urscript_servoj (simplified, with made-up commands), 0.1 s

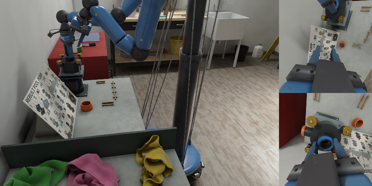R joints -22 41 56 0 -97 160, 622 4 267, 0 0 -100, -68 74 0, 55. L joints -6 6 133 0 -109 -69, 498 174 400, 49 -5 -87, -84 -28 -46, 38. Torso joints 833. Base. Camera 31 1197 724, 10 -86 -50, -99 -13 1
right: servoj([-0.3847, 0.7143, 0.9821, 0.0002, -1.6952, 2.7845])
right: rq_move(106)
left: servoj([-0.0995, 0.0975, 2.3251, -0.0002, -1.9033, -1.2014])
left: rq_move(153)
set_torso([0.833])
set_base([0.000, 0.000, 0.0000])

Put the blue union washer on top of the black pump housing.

right: servoj([-0.3841, 0.7155, 0.9728, 0.0009, -1.6868, 2.7845])
right: rq_move(79)
left: servoj([-0.0990, 0.0991, 2.3226, 0.0003, -1.9033, -1.2016])
set_base([0.000, 0.000, -0.0001])
